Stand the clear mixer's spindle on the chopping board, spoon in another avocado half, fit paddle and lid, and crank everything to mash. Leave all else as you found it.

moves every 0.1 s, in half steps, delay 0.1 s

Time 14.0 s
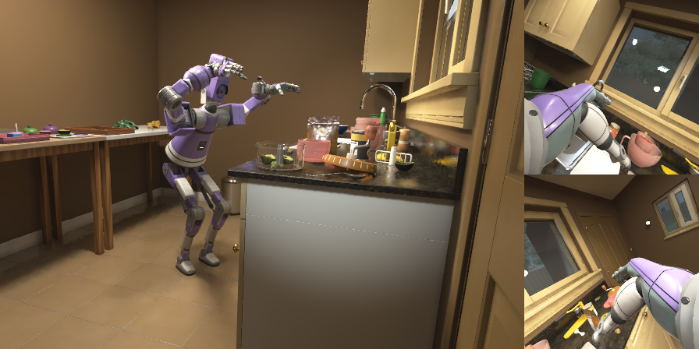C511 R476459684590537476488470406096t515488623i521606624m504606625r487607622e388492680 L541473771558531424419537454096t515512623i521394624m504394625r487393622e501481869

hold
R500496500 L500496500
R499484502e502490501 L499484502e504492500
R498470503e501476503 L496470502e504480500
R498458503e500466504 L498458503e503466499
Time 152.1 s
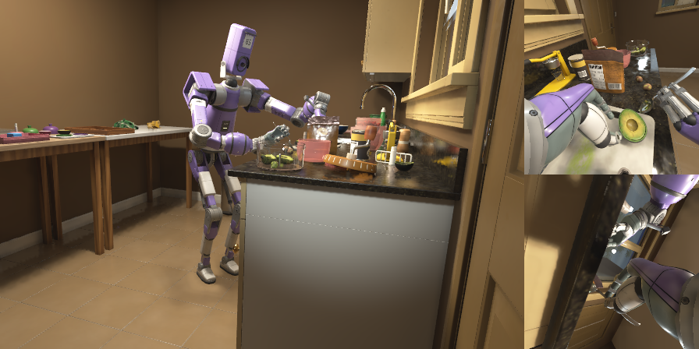C511 R528529654522489403574437524000t516540624i521554626m504552624r488550621e426536680 L561528671459591489472499596016t515475624i515432625m506457574r490460566e558511768

R497498501509488505500
R497498501509488505500
R497498501509490505500
R498500499506494501500
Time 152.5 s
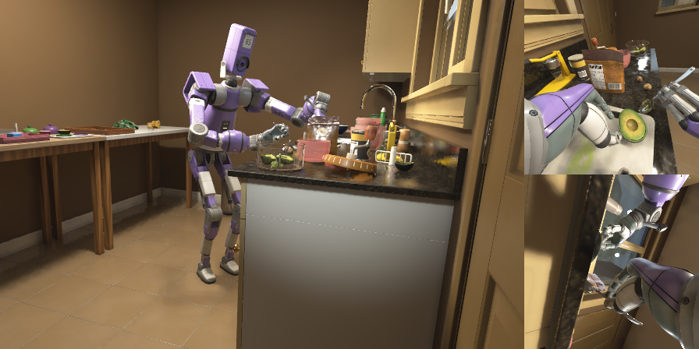C511 R528529654530496405574437526000t516540624i521554626m504552624r488550621e422535678 L561528671459591489472499596016t515475624i515432625m506457574r490460566e558511768

R500500500
R500500500500498500500
hold
hold
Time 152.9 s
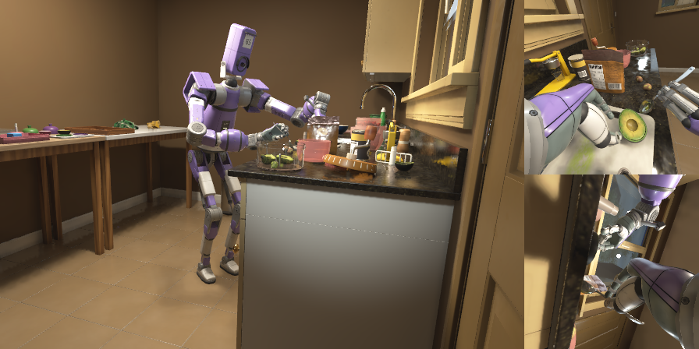C511 R528529654532499405573437526000t516540624i521554626m504552624r488550621e421534677 L561528671459591489472499596016t515475624i515432625m506457574r490460566e558511768

R500500500501500494500 L504512498500502504500
R500496500505500487500 L506524494498504508500t500499500
R500492500506500485500 L505532491497504510500
R500484500504500486500 L502534492498504508500
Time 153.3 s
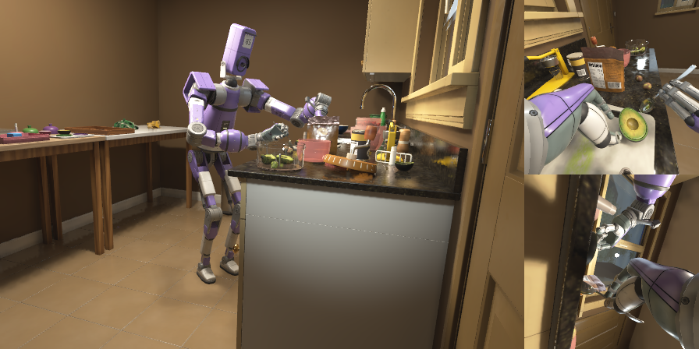C511 R528529654533499406570434525000t516540624i521553625m504552624r488551621e421535678 L562530671457589489474499597016t515475624i515432625m506457574r490460566e557512767

R502468501503502490500t500509497i500492497m500499500r500498499 L499534495
R502454504503502499500e508488491 L495530497501502503500
R505450515504506509500e513486489 L492518498
R510454527506510517500e525490496 L489512498
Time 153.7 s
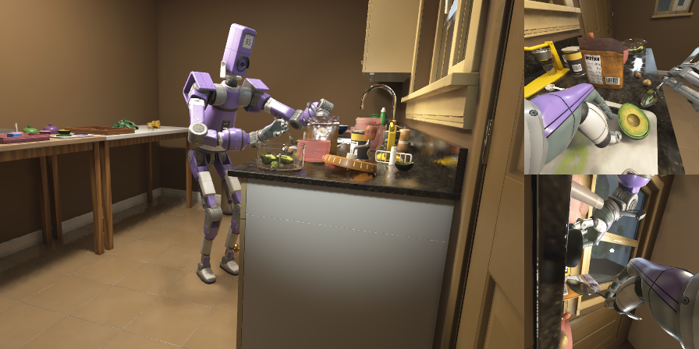C511 R528523654532500405566429523000t516540624i522553625m504553625r488551622e422534678 L561537670453588489476499597016t515475624i515432625m506457574r490460566e556515766

R516460540510514522500
R518466545512514528500
R517474542510514527500
R512480535508512521500
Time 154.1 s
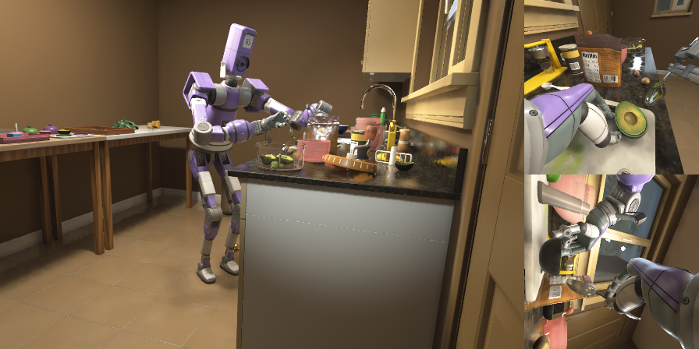C511 R531515661523510403578439512000t516539624i522552625m504553625r488551622e430533678 L560538669453587489476499597016t515475624i515432625m506457574r490460566e555516766

R507490520505506512500
hold
hold
R500500500
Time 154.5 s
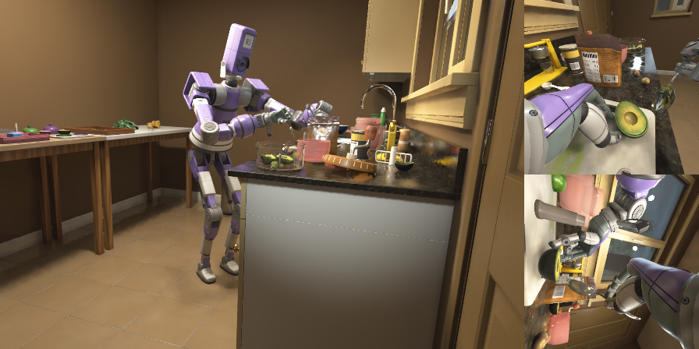C511 R532512666517516403584447506000t516540624i522552625m504553625r488551622e437533680 L560538669453587490476499597016t515475624i515432625m506457574r490460566e555516766

hold
R502504501495496497500 L498500499
R502508501487494495500
R503510499482492494500 L497500498
R504510500481490493500
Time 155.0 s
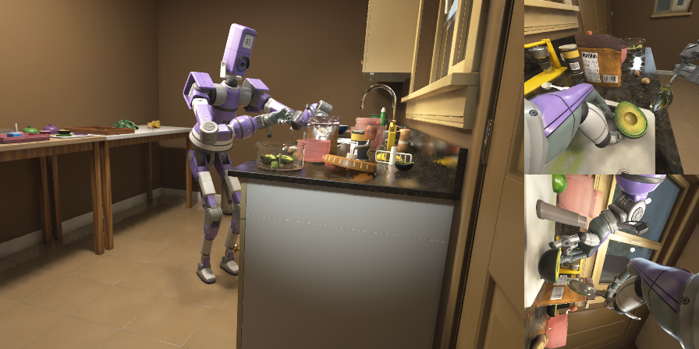C511 R533513666519511403583445510000t516540624i522552625m504553625r488551622e435533680 L560538669453587489476499597016t515475624i515432625m506457574r490460566e555516766

R504510500482490492500e483496490
R503514502485492494500
R503516499490494497500
R503516499495496497500
